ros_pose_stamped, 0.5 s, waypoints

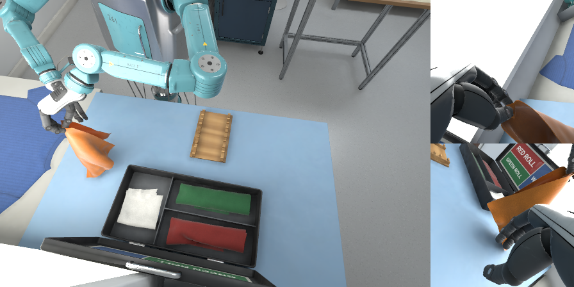R 442 -21 978, 10 18 -98, 46 86 21, 39, tips 15 20 124, 21 74 126, 4 74 126. L 545 119 1142, 29 -10 -95, -90 32 -31, 0, tips 16 -44 122, 22 -57 125, 4 -55 124. Base. Camera 647 639 1683, -42 -19 -89, -47 88 3
right_pose: {position: {x: 0.4417, y: -0.0213, z: 0.9778}, orientation: {x: 0.241, y: 0.965, z: 0.100, w: 0.027}}
right_gripper: {position: 0.0391}
right_thumb: {thumb_x: 0.0148, thumb_y: 0.0199, thumb_z: 0.1244}
right_index: {index_x: 0.0212, index_y: 0.0740, index_z: 0.1256}
right_middle: {middle_x: 0.0039, middle_y: 0.0741, middle_z: 0.1255}
left_pose: {position: {x: 0.5446, y: 0.1192, z: 1.1424}, orientation: {x: -0.569, y: 0.807, z: -0.126, w: 0.089}}
left_gripper: {position: 0.0000}
left_thumb: {thumb_x: 0.0156, thumb_y: -0.0438, thumb_z: 0.1219}
left_index: {index_x: 0.0215, index_y: -0.0566, index_z: 0.1250}
left_middle: {middle_x: 0.0039, middle_y: -0.0549, middle_z: 0.1242}
base: {forward: 0.0000, left: 0.0000, turn_left: 0.000}

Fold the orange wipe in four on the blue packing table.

right_gripper: {position: 0.0393}
right_thumb: {thumb_x: 0.0149, thumb_y: 0.0197, thumb_z: 0.1244}
right_index: {index_x: 0.0211, index_y: 0.0736, index_z: 0.1256}
right_middle: {middle_x: 0.0039, middle_y: 0.0737, middle_z: 0.1255}
left_pose: {position: {x: 0.5446, y: 0.1193, z: 1.1424}, orientation: {x: -0.570, y: 0.807, z: -0.126, w: 0.089}}
left_thumb: {thumb_x: 0.0167, thumb_y: -0.0560, thumb_z: 0.1168}
left_index: {index_x: 0.0204, index_y: -0.0452, index_z: 0.1206}
left_middle: {middle_x: 0.0044, middle_y: -0.0520, middle_z: 0.1229}
base: {forward: -0.0001, left: 0.0003, turn_left: 0.000}
